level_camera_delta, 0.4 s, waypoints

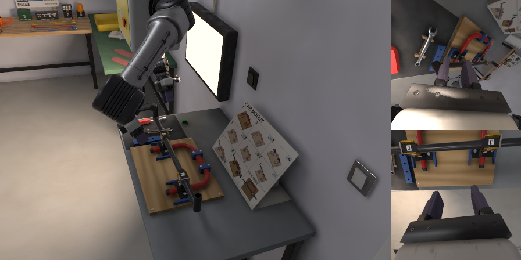R -171 731 964, 38 91 18, 46 -2 -89, 59. L -91 805 1371, 29 82 -50, 54 -57 -62, 27. Base. Camera 993, 3 58 81, 100 -6 0

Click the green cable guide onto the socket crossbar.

R495496497504506499500 L530550551508572452500 B500500500
